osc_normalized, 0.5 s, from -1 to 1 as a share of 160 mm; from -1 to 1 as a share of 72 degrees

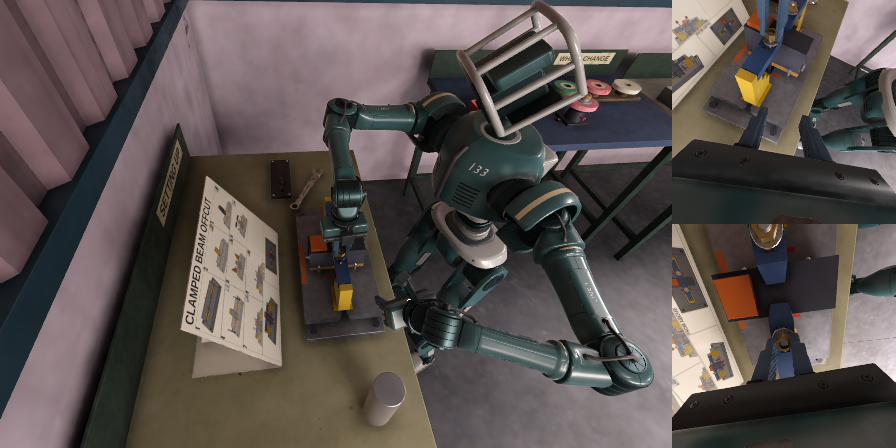R 457 29 169, 0 0 -100, -99 15 0, 19. L 408 206 185, -1 -72 -69, -100 1 0, 44. Base. Camera 712 516 896, -29 -60 -75, -92 38 5

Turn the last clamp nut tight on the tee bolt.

[0.005, -0.002, 0.000, 0.002, -0.003, 0.002, 0.47, 0.000, 0.000, 0.000, 0.000, 0.000, 0.000, 0.20, 0.000, 0.000, 0.000]
